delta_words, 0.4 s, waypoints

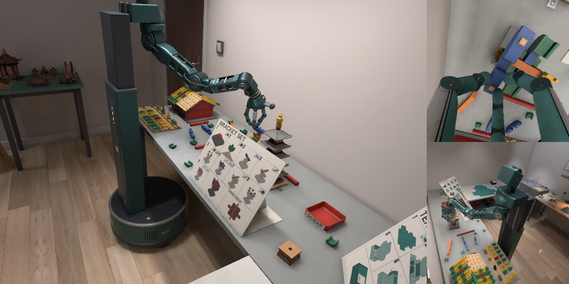R 238 556 1317, 3 100 2, -94 4 -34, 22, tips 0 -21 152, 16 9 151, -16 9 151. Base. Camera 729, 2 45 89, 100 -5 0

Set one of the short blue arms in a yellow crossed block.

R down 9 away 1 tipnear 1 tipleft 1 close 15t500506498i500497499m500497499 B500500500
